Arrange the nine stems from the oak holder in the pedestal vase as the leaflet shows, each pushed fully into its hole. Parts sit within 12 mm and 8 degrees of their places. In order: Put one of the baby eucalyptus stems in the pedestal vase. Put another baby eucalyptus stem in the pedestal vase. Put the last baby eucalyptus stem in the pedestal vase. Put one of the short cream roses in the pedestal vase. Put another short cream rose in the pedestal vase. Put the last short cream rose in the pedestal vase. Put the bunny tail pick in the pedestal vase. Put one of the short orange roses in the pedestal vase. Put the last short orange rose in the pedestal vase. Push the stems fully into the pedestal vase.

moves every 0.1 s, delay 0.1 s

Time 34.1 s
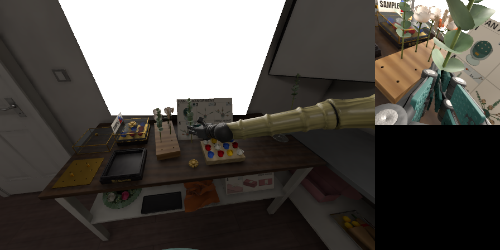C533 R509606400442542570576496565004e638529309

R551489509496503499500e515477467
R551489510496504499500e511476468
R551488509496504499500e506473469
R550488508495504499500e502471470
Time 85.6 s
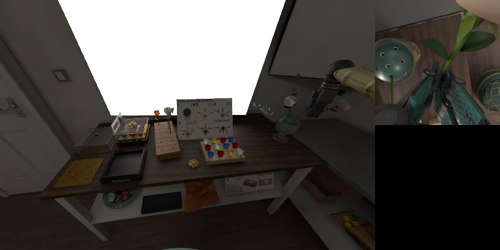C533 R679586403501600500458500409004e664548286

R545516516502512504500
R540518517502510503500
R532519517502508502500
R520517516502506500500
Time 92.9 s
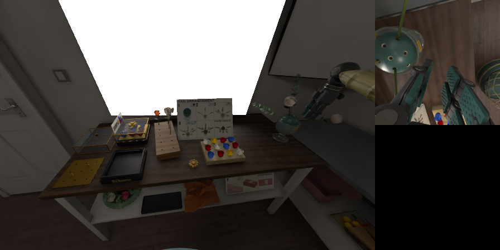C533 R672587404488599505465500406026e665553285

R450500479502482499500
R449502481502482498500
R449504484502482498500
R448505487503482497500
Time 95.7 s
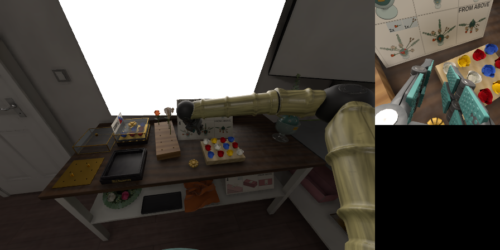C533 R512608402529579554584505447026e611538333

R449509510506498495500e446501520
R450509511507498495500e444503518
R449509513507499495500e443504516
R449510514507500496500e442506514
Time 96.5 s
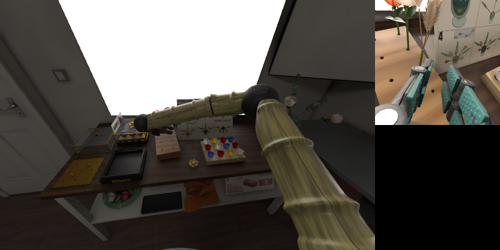C533 R468617415539563568585502448026e560542349

R467510529506502498500
R478509532505502499500
R492508534504502499500
R502505535503501500500
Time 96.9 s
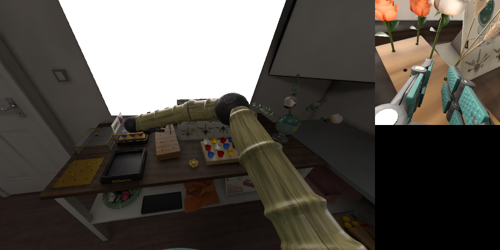C533 R456622429544556570583503445026e539549350

R508503530
R509502522501500500500
R507501512
hold
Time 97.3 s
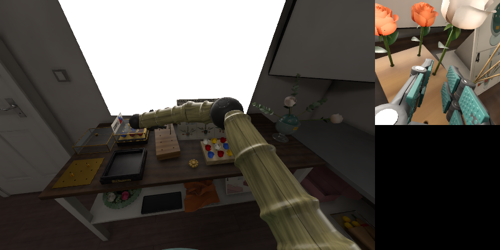C533 R458623440545554571583504444026e535553350

hold
hold
hold
hold
hold
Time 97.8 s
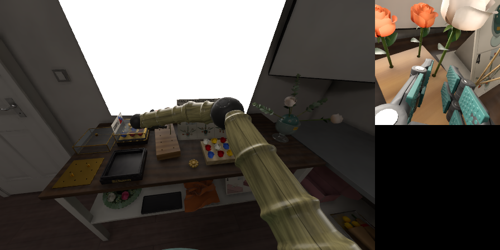C533 R459623440545554571583504444026e535553350

R501500501
hold
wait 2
R505506508
R509512516499500499500
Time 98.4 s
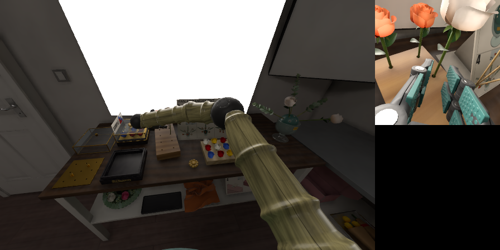C533 R459623441545554571583504444026e536554350

R513516521
R513517521500500499500
R511513517e502515503
R507508511
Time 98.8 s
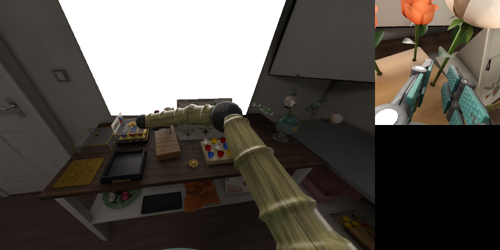C533 R464630449546554570583503444026e536559351

R504504505
hold
hold
R500500500500500500474
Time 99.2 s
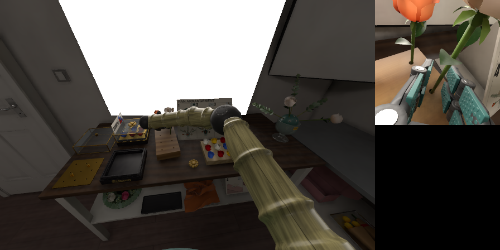C533 R466632452546554571583503444026e536562352

hold
hold
hold
R499498500
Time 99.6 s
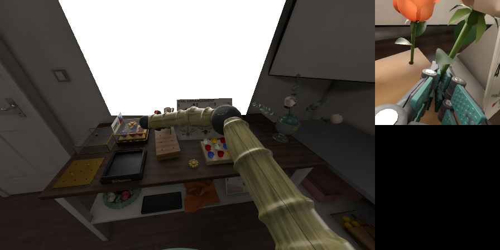C533 R466632452546554571583503444004e536562352

R499489500
R500479499
R501471499
R501469499
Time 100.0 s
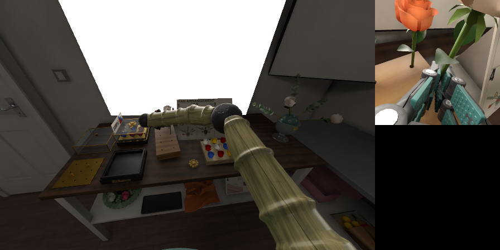C533 R466628452546554571583503444004e537559351

R500479500
hold
hold
hold
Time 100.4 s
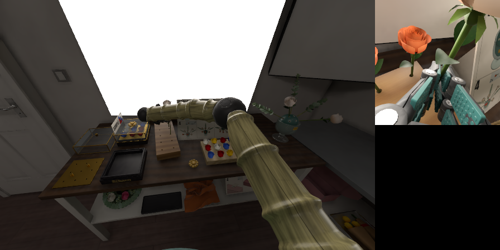C533 R466619452546554570583503444004e538554351

R495490500501499499500
R490480501501498496500
R484470502502496492500
R481463503504493489500
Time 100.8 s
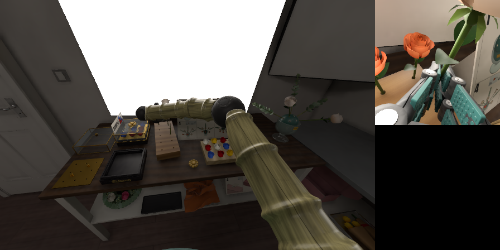C533 R464615452547552572584501445004e535552350

R484456502505492487500
R491452501505491485500e493474491
R501451499505491484500
R512452498505491485500
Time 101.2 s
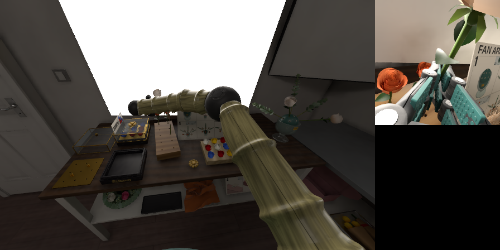C533 R458597454546538580588487455004e529541346

R523453497504492486500
R532456496504493487500
R537461495503494489500
R541465494503495490500e540467487
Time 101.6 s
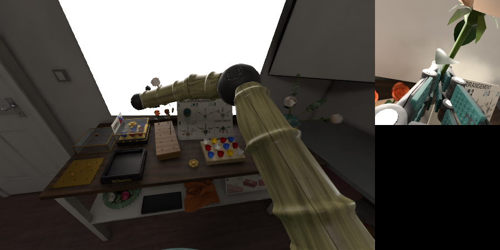C533 R466576452542522588589470465004e538524341

R544468494502495491500
R546472494502496493500
R548474494502497494500
R548477493501498495500e543479482
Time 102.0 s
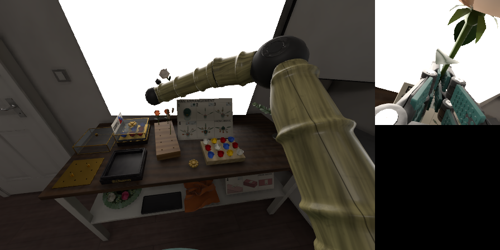C533 R485562449538514592586459471004e557510334

R549479493501498496500e545482482
R550480494501498496500e544483481
R551481493501498496500e543485479
R550483493501499497500e543488478
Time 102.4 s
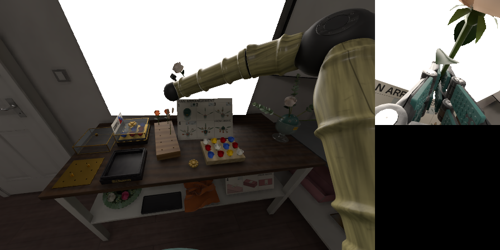C533 R507552446535509593584453473004e576501325

R551485493501499498500e542491478
R552487493e542492477
R552487493501500499500e542494476
R552488493e542497476
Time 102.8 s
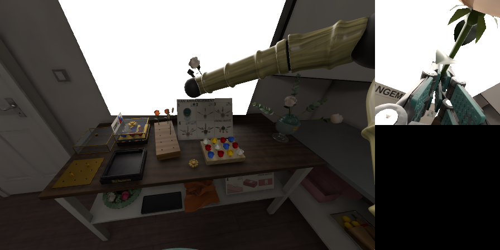C533 R530546442533507594583451474004e595496315

R552490493e541499475
R553491493500500500500e541501474
R553491493e540503474
R553492493500500501500e539505473
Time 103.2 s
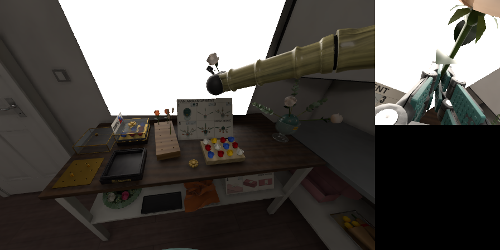C533 R553541439533506594583450474004e613496304

R553494494500500502500e538507473
R553495493500501502500e536509474
R553496493500501502500e535511474
R553498493500501503500e534512474
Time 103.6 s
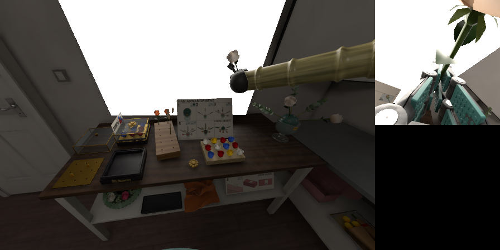C533 R577538435533507594584452474004e630499291

R553499494501501504500e532513474
R553499494501501504500e530514474
R553500493500502504500e529517475
R553501493500502505500e528518476
